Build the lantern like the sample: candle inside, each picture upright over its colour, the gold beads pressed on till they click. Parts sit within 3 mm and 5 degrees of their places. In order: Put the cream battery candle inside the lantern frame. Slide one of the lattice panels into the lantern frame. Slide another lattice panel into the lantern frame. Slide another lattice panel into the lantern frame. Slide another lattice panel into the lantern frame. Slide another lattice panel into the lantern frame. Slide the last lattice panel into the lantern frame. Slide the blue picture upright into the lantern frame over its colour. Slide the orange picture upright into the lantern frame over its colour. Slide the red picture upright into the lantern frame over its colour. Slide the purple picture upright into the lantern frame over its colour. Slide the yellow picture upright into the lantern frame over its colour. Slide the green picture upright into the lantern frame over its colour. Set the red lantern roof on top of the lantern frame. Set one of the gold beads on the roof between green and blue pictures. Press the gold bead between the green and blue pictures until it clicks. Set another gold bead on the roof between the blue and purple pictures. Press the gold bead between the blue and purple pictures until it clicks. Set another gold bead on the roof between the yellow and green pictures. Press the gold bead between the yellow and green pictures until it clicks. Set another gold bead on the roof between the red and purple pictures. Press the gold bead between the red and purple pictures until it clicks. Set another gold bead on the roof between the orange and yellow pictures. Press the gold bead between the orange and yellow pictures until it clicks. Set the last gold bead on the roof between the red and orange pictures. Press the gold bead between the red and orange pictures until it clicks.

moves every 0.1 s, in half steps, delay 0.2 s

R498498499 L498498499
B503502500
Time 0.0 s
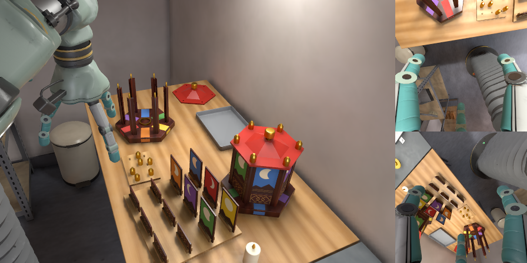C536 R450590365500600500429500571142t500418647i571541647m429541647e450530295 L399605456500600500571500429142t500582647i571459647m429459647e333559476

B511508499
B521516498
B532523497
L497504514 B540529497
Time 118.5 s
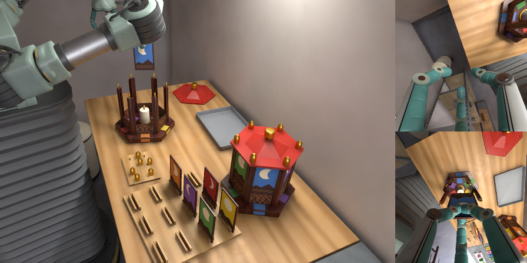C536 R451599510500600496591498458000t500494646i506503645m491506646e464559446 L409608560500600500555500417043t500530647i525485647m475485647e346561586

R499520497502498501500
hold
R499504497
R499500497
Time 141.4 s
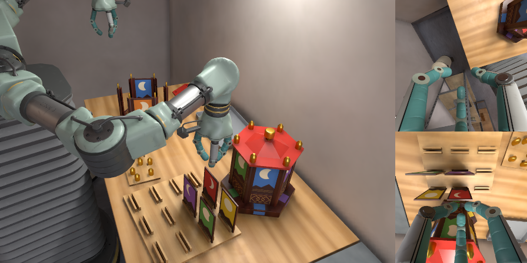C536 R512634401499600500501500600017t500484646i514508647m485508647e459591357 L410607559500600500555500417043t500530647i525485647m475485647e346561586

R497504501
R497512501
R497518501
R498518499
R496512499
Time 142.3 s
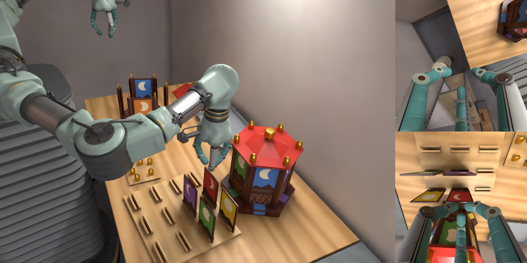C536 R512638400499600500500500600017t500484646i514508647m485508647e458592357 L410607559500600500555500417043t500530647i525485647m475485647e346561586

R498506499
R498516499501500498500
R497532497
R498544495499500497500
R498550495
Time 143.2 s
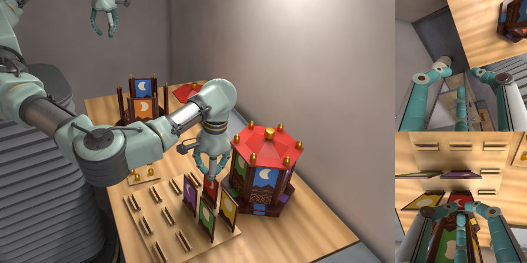C536 R513648400500600500501500600015t500485647i513508647m487508647e457596356 L410607559500600500555500417043t500530647i525485647m475485647e346561586

R497506501t500506500i495497500m503498500
Rt500506500i499500500m501500500
Ri498499499m503498498
Rt500508495i489494493m514492492
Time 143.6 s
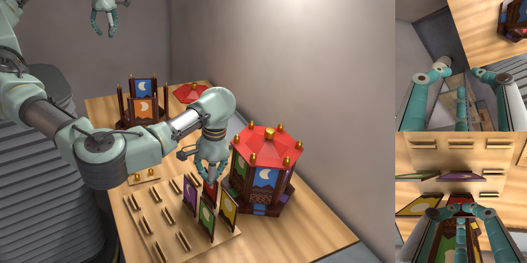C536 R512651400500600500501500600005t500490648i509504647m489506648e457597356 L410607559500600500555500417043t500530647i525485647m475485647e346561586

Rt500515490i479488486m524486484
R497490501t500520486i474486480m530482477
R496476501m529483478
R496452501i476487481
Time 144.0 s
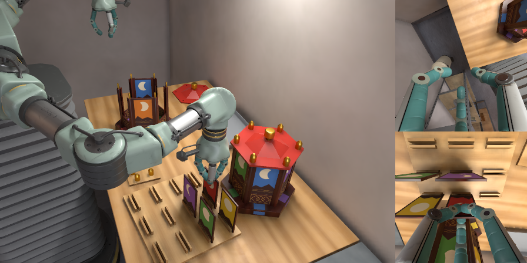C536 R513651400500600500501500600000t500493646i506502645m491505647e457597356 L410607559500600500555500417043t500530647i525485647m475485647e346561586

R496426501
R496406501
R497394501
R494396504500496500500
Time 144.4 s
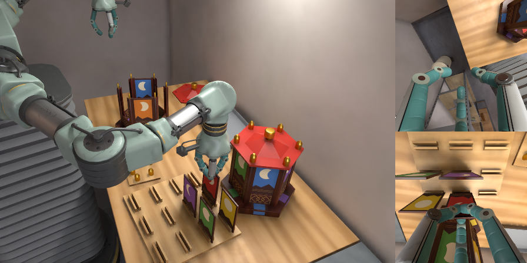C536 R512642400500600500501500600000t500493646i506502645m491505647e457593356 L410607559500600500555500417043t500530647i525485647m475485647e346561586

R487404512500486500500
R474422525500472500500
R462442541500454500500
R449458554500440500500e508472513
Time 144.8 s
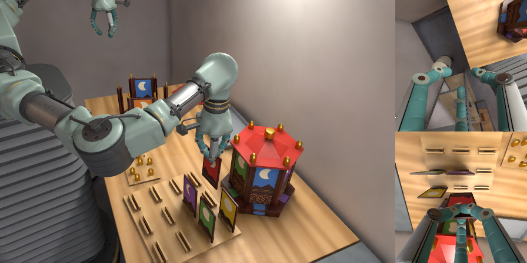C536 R511626401500600500494500600000t500493646i506502645m491505647e459588358 L410607559500600500555500417043t500530647i525485647m475485647e346561586

R441466564499428502500
R437466569499424502500
R434468570499420502500
R434468570500420500500
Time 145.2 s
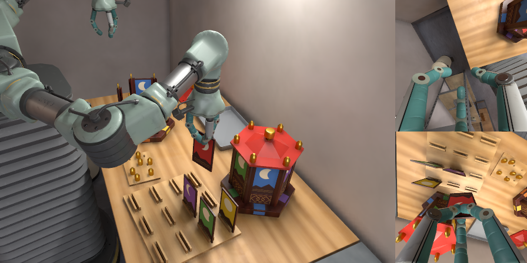C536 R504621409500600500464500593000t500493646i506502645m491505647e460584359 L410607559500600500555500417043t500530647i525485647m475485647e346561586

R434468570500420500500
R434468570500420500500
R434468570499420502500
R434466572499420502500
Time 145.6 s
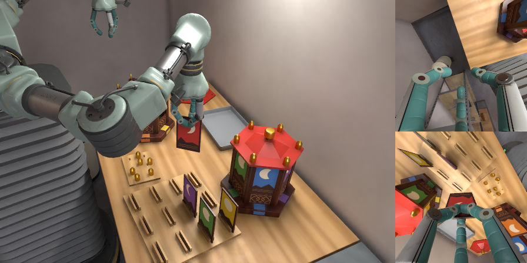C536 R494616421500600500427500568000t500493646i506502645m491505647e462580363 L410607559500600500555500417043t500530647i525485647m475485647e346561586

R434466570499420502500
R434468570499420502500
R432468569501420503500
R434468570501420503500
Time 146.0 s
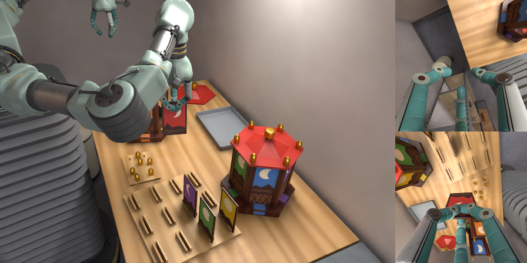C536 R484611432500600499404500529000t500493646i506502645m491505647e466576370 L410607559500600500555500417043t500530647i525485647m475485647e346561586

R434468570501420503500
R434468570499420502500
R434468570499420502500
R434468570501420503500
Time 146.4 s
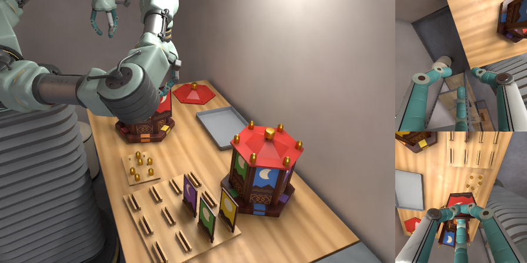C536 R472606445499600499402499478000t500493646i506502645m491505647e469571380 L410607559500600500555500417043t500530647i525485647m475485647e346561586

R434468570501420503500
R434472570501420503500
R435476568501420503500
R435484568501420503500
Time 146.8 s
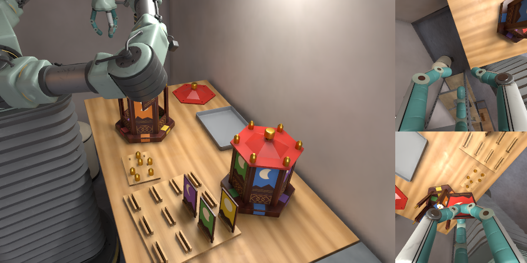C536 R463602455498600498419498442000t500493646i506502645m491505647e471565392 L410608559500600500555500417043t500530647i525485647m475485647e346561586

R435488568501422503500
R434490570501422503500
R434488570501420503500
R437490567501422503500
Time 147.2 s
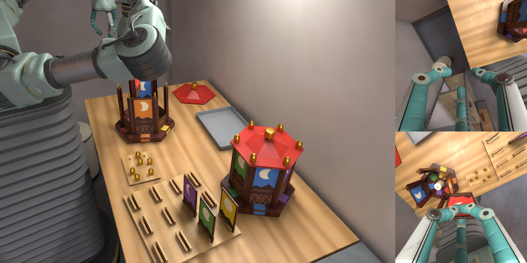C536 R451599468498600497457497410000t500493646i506502645m491505647e472561405 L410608559500600500555500417043t500530647i525485647m475485647e346561586

R441490562503428503500
R450500550503440503500
R461514537501454503500
R475526523501470503500
